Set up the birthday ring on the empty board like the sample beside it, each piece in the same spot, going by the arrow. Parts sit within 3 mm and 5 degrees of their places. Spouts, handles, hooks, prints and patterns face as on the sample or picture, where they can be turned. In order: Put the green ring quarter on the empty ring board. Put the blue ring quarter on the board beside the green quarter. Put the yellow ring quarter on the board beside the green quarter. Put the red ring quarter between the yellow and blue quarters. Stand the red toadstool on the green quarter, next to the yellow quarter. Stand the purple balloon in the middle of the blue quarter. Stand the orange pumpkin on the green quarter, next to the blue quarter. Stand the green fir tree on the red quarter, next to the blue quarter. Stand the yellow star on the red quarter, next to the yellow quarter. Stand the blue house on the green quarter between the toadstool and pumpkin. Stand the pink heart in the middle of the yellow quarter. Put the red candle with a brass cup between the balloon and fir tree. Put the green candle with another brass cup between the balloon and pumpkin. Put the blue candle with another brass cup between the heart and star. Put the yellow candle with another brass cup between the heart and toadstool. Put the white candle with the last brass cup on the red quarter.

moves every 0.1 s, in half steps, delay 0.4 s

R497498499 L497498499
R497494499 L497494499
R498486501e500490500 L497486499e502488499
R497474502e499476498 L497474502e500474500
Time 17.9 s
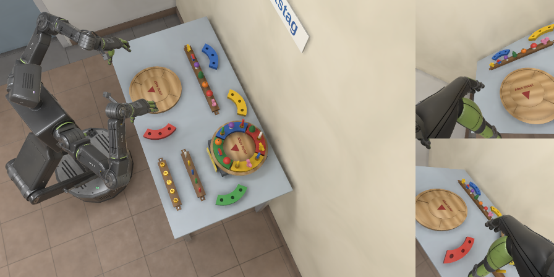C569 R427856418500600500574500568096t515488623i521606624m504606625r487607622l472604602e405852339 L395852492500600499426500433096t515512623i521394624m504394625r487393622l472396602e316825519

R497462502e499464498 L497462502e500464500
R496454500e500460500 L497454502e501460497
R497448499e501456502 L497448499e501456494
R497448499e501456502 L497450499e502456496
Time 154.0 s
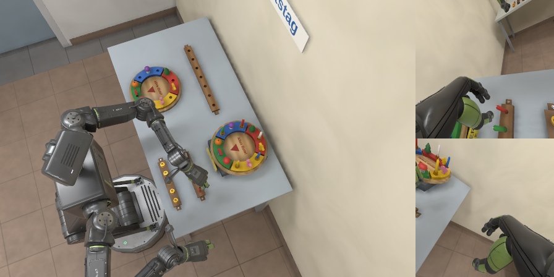C569 R495869269505600502597495523060t515509625i524584626m506584625r490540566l479539560e412810211 L494892340505600497416506553025t515473625i524433626m506433625r490460566l479461560e430853420

L498522501
L498518501
hold
hold
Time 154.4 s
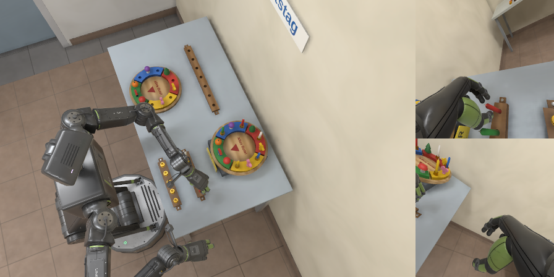C569 R495869269505600502597495523060t515509625i524584626m506584625r490540566l479539560e412810211 L494905339505600497416506554025t515473625i524433626m506433625r490460566l479461560e428859417

L497498502
hold
hold
hold
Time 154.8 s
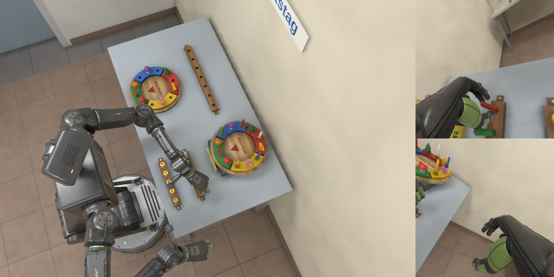C569 R495869269505600502597495523060t515509625i524584626m506584625r490540566l479539560e412810211 L495909339505600497416506554025t515473625i524433626m506433625r490460566l479461560e427861417

Lt500494500i500506500m500505500
hold
Li500506500m500505500
Lt500495500i500506500m500505500
Lt500495500i500506500m500505500
Lt500495500i500506500m500505500
Lt500495500i500507500m500505500
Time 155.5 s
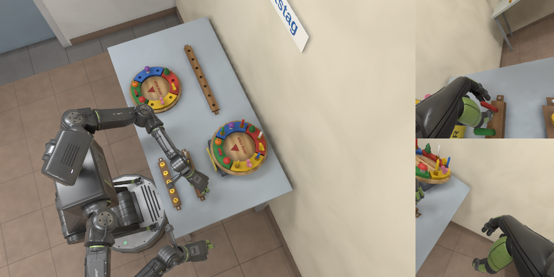C569 R495869269505600502597495523060t515509625i524584626m506584625r490540566l479539560e412810211 L494909339505600497416506554017t515469625i524437626m506437625r490460566l479461560e427861417

Lt500498499i500502499m500501499
Lt501494497i499503498m500502498r500500499l500500499
Lt501488495i498504497m500504497r500500497l500500497
Lt502486495i498506497m500506497l501500497
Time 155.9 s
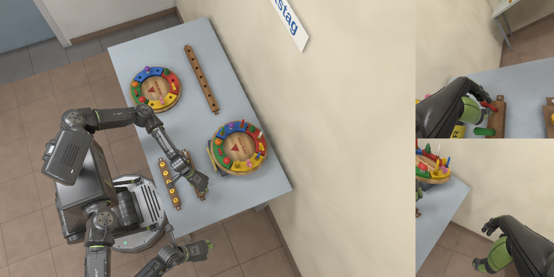C569 R495869269505600502597495523060t515509625i524584626m506584625r490540566l479539560e412810211 L494909339505600497416506554006t515464625i524444626m506442626r490460566l479461560e427861417

Lr500500497
L498492501r500500497l501499497
L498484501
L498472501r500500497
